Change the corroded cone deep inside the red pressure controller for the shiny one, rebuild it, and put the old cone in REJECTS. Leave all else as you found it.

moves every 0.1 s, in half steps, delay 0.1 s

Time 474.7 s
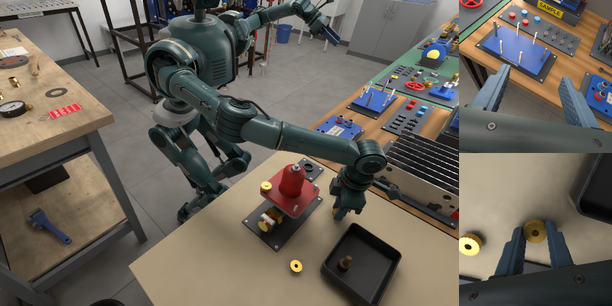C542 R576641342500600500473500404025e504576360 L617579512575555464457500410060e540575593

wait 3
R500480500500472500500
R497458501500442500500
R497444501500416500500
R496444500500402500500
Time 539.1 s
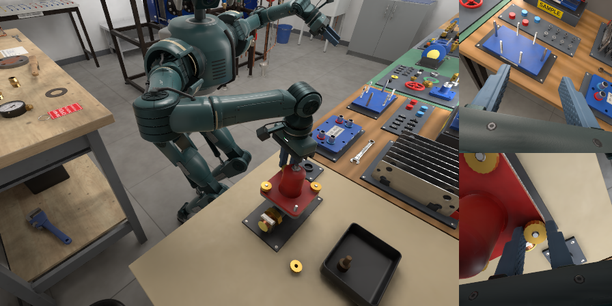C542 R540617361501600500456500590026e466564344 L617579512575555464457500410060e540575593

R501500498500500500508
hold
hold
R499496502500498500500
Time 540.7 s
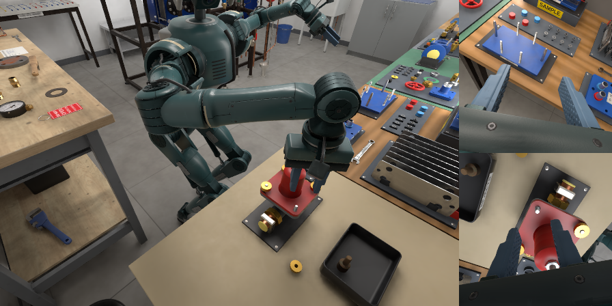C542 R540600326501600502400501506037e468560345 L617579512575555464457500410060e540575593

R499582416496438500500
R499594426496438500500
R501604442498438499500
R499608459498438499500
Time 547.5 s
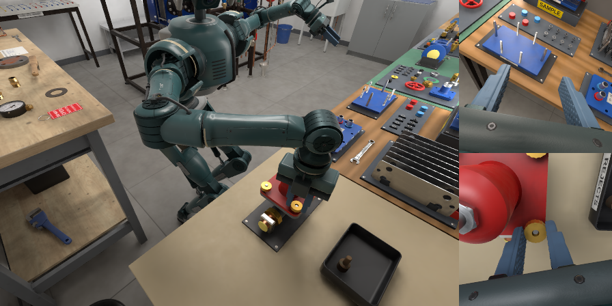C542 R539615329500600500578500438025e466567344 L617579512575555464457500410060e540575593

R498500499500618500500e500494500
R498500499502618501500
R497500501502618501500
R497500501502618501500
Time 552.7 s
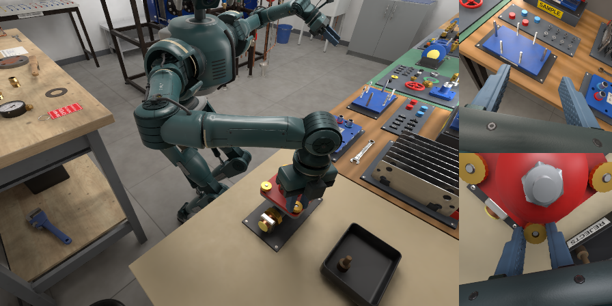C542 R539616329500600500596500527026e466568344 L617579512575555464457500410060e540575593

R500500500500550500500
R501500498500596500500
R501502498502620501500
R500502500502624501500
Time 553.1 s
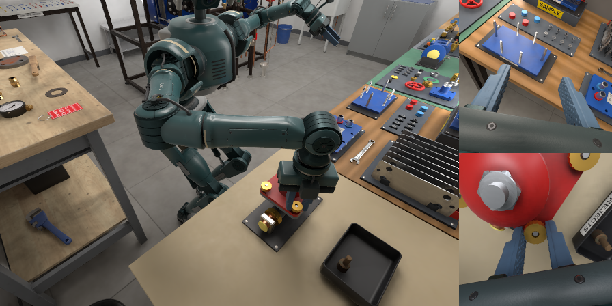C542 R539616329500600500598500482026e466568344 L617579512575555464457500410060e540575593

R500500500500626500500e500494500
R500500500500626500500
R500500500502626501500
R500500500502624501500
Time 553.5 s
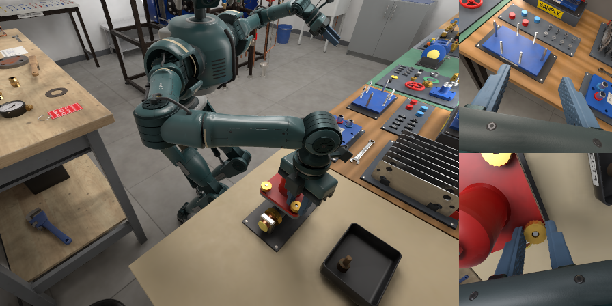C542 R539616329500600500547500412026e466567344 L617579512575555464457500410060e540575593

R500500500503624499500e500496500
R500500500503626499500
R500500500503626499500
R500500500503624499500
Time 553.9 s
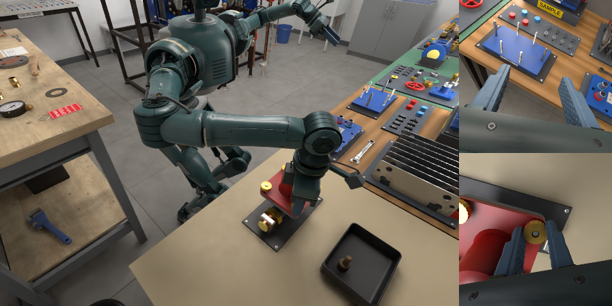C542 R539616329500600500461500408026e466567344 L617579513575555464457500410060e539575593

R500500500503626499500e500496500
R500502500503626499500
R500502500503626499500
R502502501503626499500
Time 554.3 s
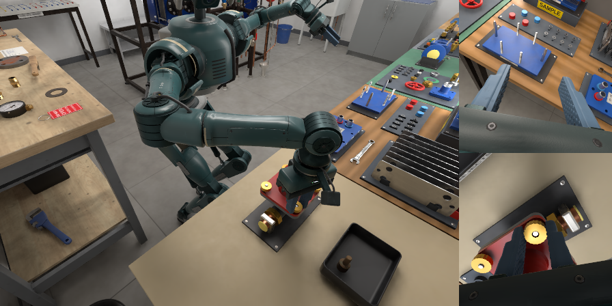C542 R539616329500600500404500473026e466567344 L617579513575555464457500410060e540575593

R502502501501626498500e497492501
R500502500500626500500
R500502500500626500500
R500502500501626498500
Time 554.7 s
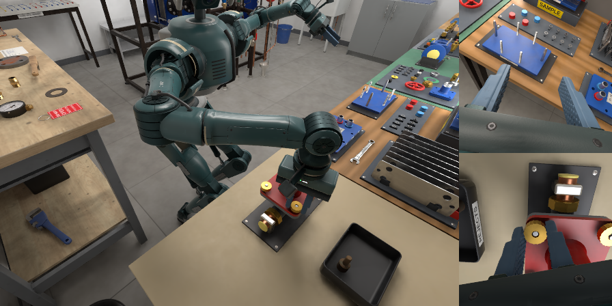C542 R539616329500600500419500559026e466566344 L617579512575555464457500410060e540575593

R502502501503626499500
R502502501503618499500
R502502501500576500500
R500500500500530500500
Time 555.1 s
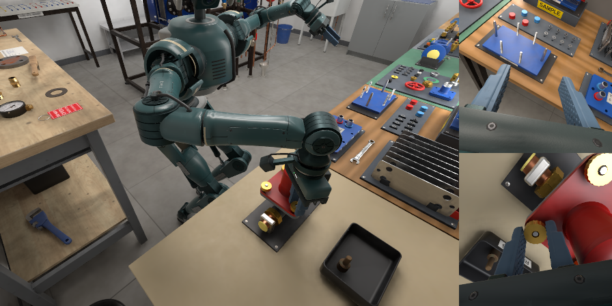C542 R539616329500600500491500600026e466566344 L617579512575555464457500410060e540575593

hold
hold
R502500501500500500510
R502500501500500500508
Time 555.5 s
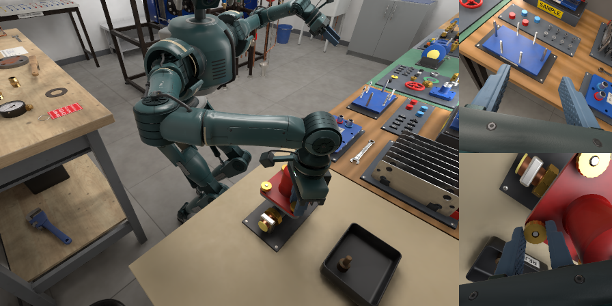C542 R539616329500600500496500600026e466566344 L617579512575555464457500410060e540575593

hold
hold
R498500499500492500500
R500500500500450500500
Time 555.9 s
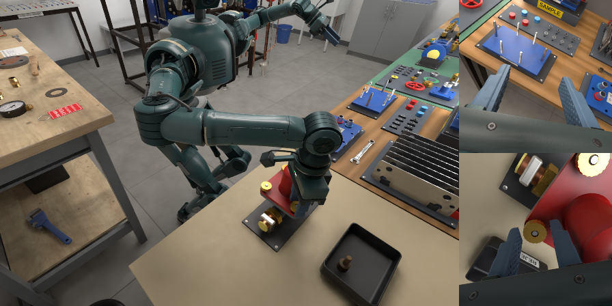C542 R539616329500600500496500600035e466566344 L617579512575555464457500410060e540575593

R500500500500404500500e500498500
R501500498500380500500
R501500498500374500500
R500502500498376499500
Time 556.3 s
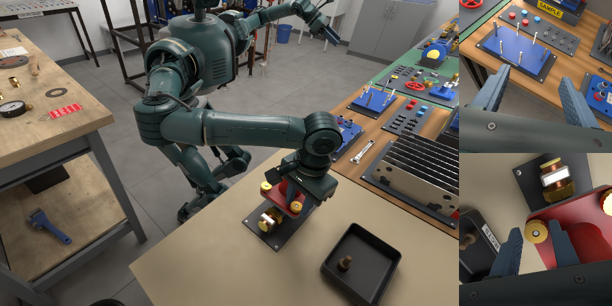C542 R539616329500600500434500575034e466566344 L617579512575555464457500410060e540575593

R499500502498374499500
R500500500498376499500e500498500
R500500500500374500500
R500500500500374500500
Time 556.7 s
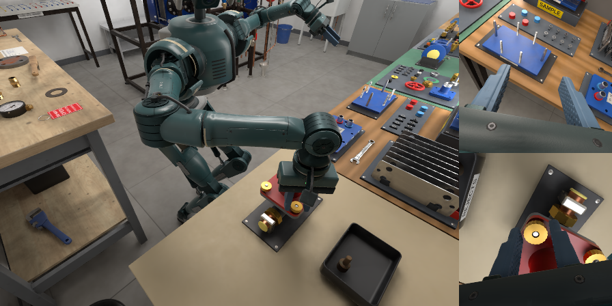C542 R539617329500600500400500496034e466567344 L617579512575555464457500410060e540575593

R500500500498376499500
R500500500498376499500
R500500500498376499500e500496500
R500500500497374501500
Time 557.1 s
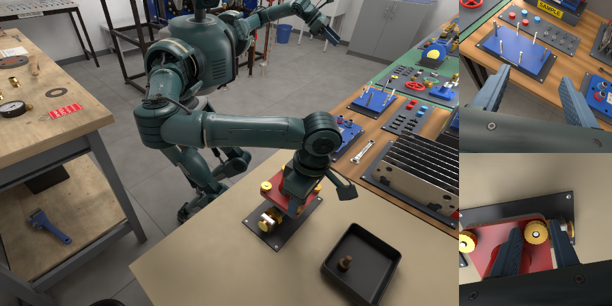C542 R539616329500600500441500419034e466567344 L617579512575555464457500410060e540575593

R500500500498374499500
R500500500500374500500
R500500500500374500500
R500500500497374501500
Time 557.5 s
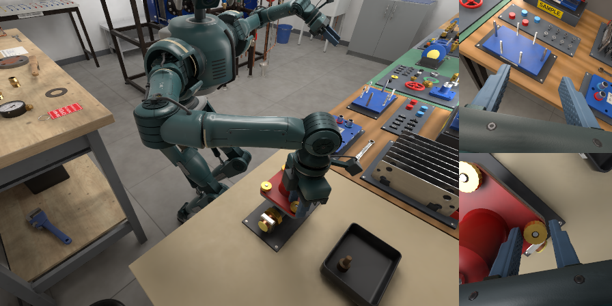C542 R539616329500600500527500404034e466567344 L617579512575555464457500410060e540575593

R500500500498376499500e500498500
R500500500500374500500
R500500500500374500500
R500500500497374501500
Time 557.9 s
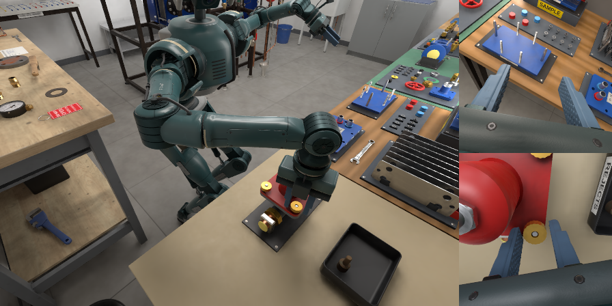C542 R539616329500600500592500462034e466568344 L617579512575555464457500410060e540575593

R500500500498384499466
R500500500500424500500
hold
hold
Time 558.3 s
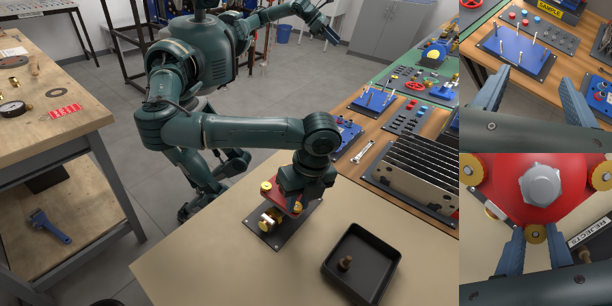C542 R539616329500600500596500527025e466569344 L617579512575555464457500410060e540575593

R501500498500508500500
R501500498500550500500e497492501
R501500498500596500500
R501500498500622500500
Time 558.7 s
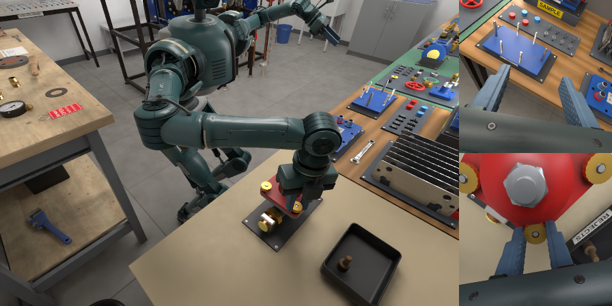C542 R539617329500600500600500505025e466568344 L617579513575555464457500410060e540575593

R501500498500626500500
R500500500502628501500
R500500500502628501500
R500500500503626499500e500492500
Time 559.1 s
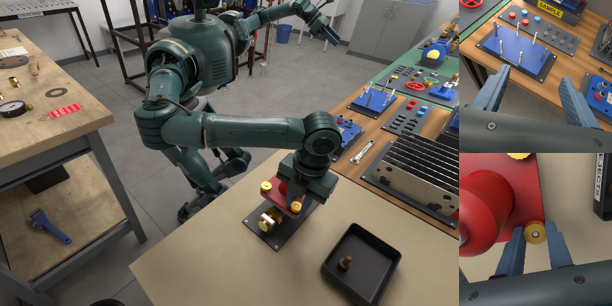C542 R539617329500600500557500418025e466568344 L617579512575555464457500410060e540575593

R500500500502626501500
R500500500502626501500
R500500500502626501500
R500500500503626499500
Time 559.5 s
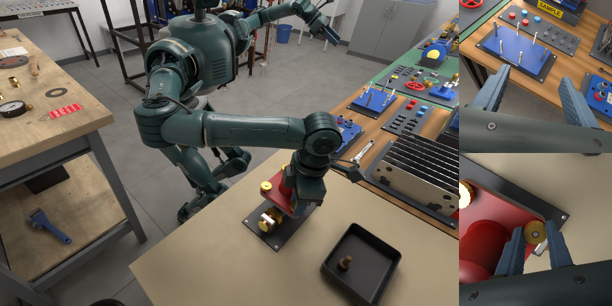C542 R539617329500600500483500402025e466567344 L617579512575555464457500410060e540575593

R500500500503626499500
R500500500501624498500e500494500
R500500500501624498500
R500500500503626499500
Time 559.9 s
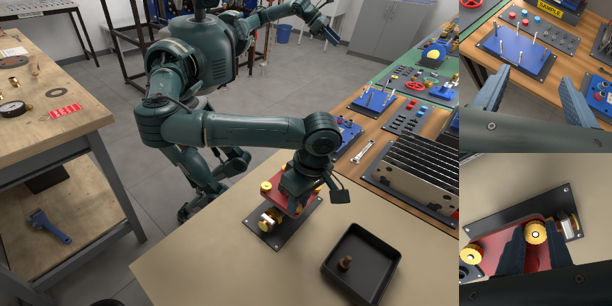C542 R539617329500600500412500452025e466567344 L617579512575555464457500410060e540575593

R500500500503626499500
R502500501501626498500
R502500501500626500500e499490502
R502500501501626498500
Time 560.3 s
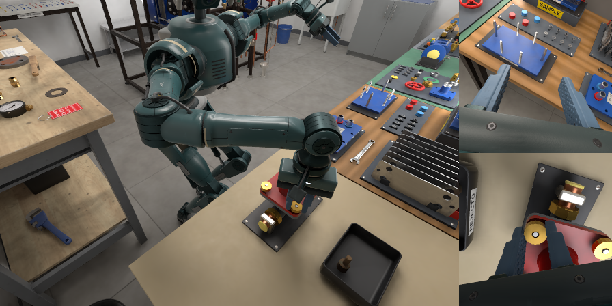C542 R539617329500600500408500539025e466567344 L617579512575555464457500410060e540575593

R502500501501626498500
R502500501501624498500
R502500501501618498500
R502500501501576498500
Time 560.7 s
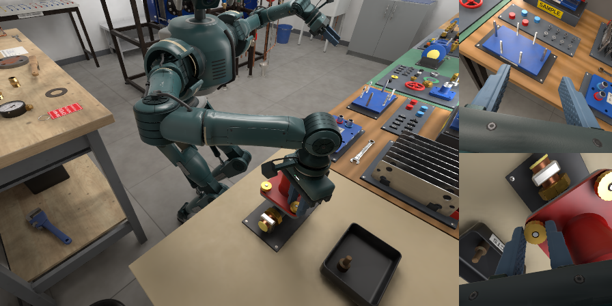C542 R539617329500600500473500596025e466566344 L617579512575555464457500410060e540575593

R502500501501530498500
hold
hold
R502500501500498500510
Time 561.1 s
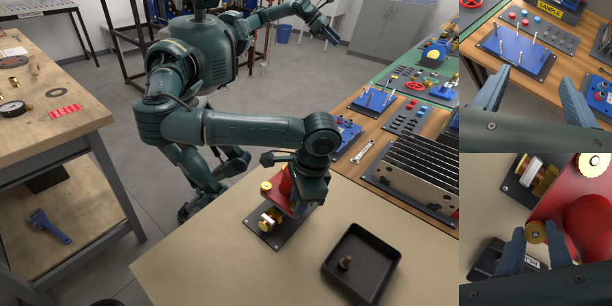C542 R539617329500600500497500600025e466566344 L617579512575555464457500410060e540575593

R502500501500498500508
hold
hold
R498500499501492498500
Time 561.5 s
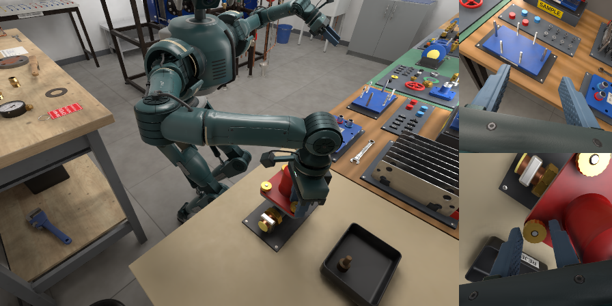C542 R539617329500600499496501600033e466566344 L617579512575555464457500410060e540575593

R498500499500450500500
R500500500500404500500
R501500498500380500500e502496501
R501500498500376500500
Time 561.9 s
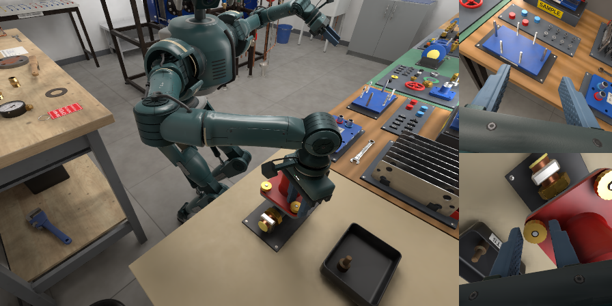C542 R539617329500600500453500588033e466566344 L617579512575555464457500410060e540575593

R500500500498374499500
R499502502498374499500
R500500500497374501500
R500500500497376501500
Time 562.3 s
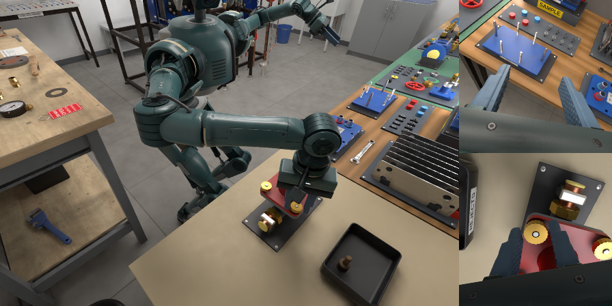C542 R539617329500600500402500518033e466566344 L617579512575555464457500410060e540575593

R500500500500374500500
R500500500500374500500e500500500
R500500500498374499500
R502500501498376499500
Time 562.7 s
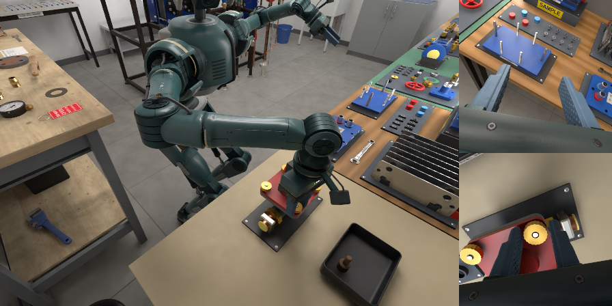C542 R539617329500600500425500434033e466567344 L617579512575555464457500410060e540575593

R500500500500376500500
R500500500500374500500e500498500
R498500499498374499500
R500500500498376499500
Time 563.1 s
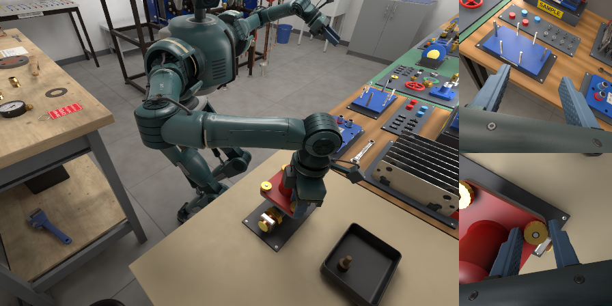C542 R539617329500600500505500400033e466567344 L617579512575555464457500410060e540575593

R500502500499374502500
R500500500499374502500
R500498500498376499500e500496500
R500500500500376500500
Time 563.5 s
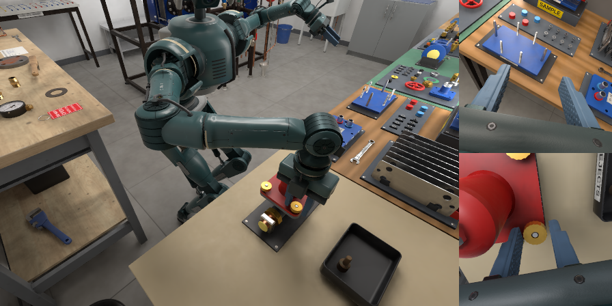C542 R539617329500600500581500442033e466568344 L617579512575555464457500410060e539575593

R500500500500374500500
R500500500500382500467
R500500500498426499500
R500500500500472500500
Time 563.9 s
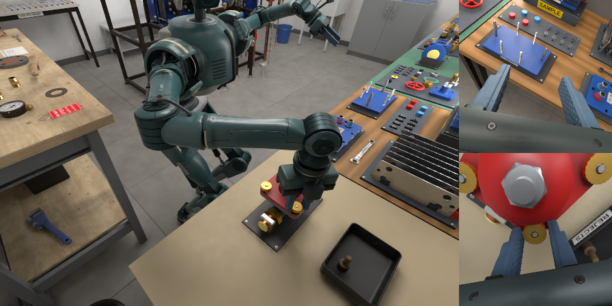C542 R539617329500600500598500522027e466568344 L617579512575555464457500410060e540575593

R500500500500494500500
R500500500500508500500
R500500500500550500500
R500500500500596500500
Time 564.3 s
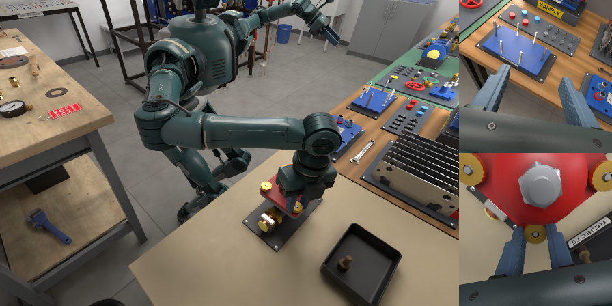C542 R539617329500600500598500522025e466568344 L617579512575555464457500410060e540575593

R500500500500620500500e502492501
R500500500503626499500
R500500500503626499500
R500500500502626501500
